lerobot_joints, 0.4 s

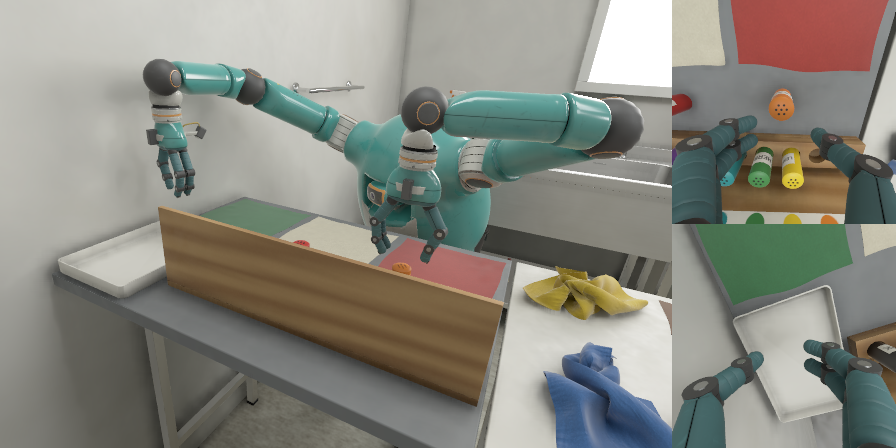R joints 141 57 -106 57 119 -94 -65, 638 -242 141, -2 -1 -100, -2 100 -1, 44, tips 0 -31 146, 12 29 147, -12 30 147. L joints 148 88 -104 110 -66 89 155, 470 279 128, 2 0 -100, -28 96 0, 59, tips 0 38 146, 12 -37 146, -12 -37 147. Torso joints 358. Base. Camera 1008 612 425, -68 -63 -38, -70 72 5
{"right_j1.pos": 140.9, "right_j2.pos": 56.7, "right_j3.pos": -105.8, "right_j4.pos": 57.1, "right_j5.pos": 119.2, "right_j6.pos": -93.5, "right_j7.pos": -65.3, "right_grip.pos": 35, "right_thumb_x.pos": 0.0, "right_thumb_y.pos": -31.2, "right_thumb_z.pos": 145.6, "right_index_x.pos": 11.5, "right_index_y.pos": 29.3, "right_index_z.pos": 147.1, "right_middle_x.pos": -11.5, "right_middle_y.pos": 29.9, "right_middle_z.pos": 146.9, "left_j1.pos": 148.5, "left_j2.pos": 88.5, "left_j3.pos": -103.6, "left_j4.pos": 110.1, "left_j5.pos": -66.1, "left_j6.pos": 89.4, "left_j7.pos": 154.6, "left_grip.pos": 46, "left_thumb_x.pos": 0.0, "left_thumb_y.pos": 38.4, "left_thumb_z.pos": 145.8, "left_index_x.pos": 11.5, "left_index_y.pos": -37.2, "left_index_z.pos": 146.5, "left_middle_x.pos": -11.5, "left_middle_y.pos": -37.2, "left_middle_z.pos": 147.0, "t1.pos": 357.5, "forward.pos": 0.0, "left.pos": 0.0, "turn_left.pos": 0.0}

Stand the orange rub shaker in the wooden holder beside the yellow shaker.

{"right_j1.pos": 140.9, "right_j2.pos": 56.7, "right_j3.pos": -105.8, "right_j4.pos": 57.1, "right_j5.pos": 119.1, "right_j6.pos": -93.5, "right_j7.pos": -65.2, "right_grip.pos": 35, "right_thumb_x.pos": 0.0, "right_thumb_y.pos": -31.4, "right_thumb_z.pos": 145.6, "right_index_x.pos": 11.5, "right_index_y.pos": 28.9, "right_index_z.pos": 147.0, "right_middle_x.pos": -11.5, "right_middle_y.pos": 29.3, "right_middle_z.pos": 146.8, "left_j1.pos": 149.2, "left_j2.pos": 89.1, "left_j3.pos": -104.0, "left_j4.pos": 113.4, "left_j5.pos": -65.2, "left_j6.pos": 88.9, "left_j7.pos": 157.0, "left_grip.pos": 48, "left_thumb_x.pos": 0.0, "left_thumb_y.pos": 39.7, "left_thumb_z.pos": 145.8, "left_index_x.pos": 11.5, "left_index_y.pos": -38.4, "left_index_z.pos": 146.5, "left_middle_x.pos": -11.5, "left_middle_y.pos": -38.4, "left_middle_z.pos": 147.0, "t1.pos": 357.5, "forward.pos": 0.0, "left.pos": 0.1, "turn_left.pos": 0.0}
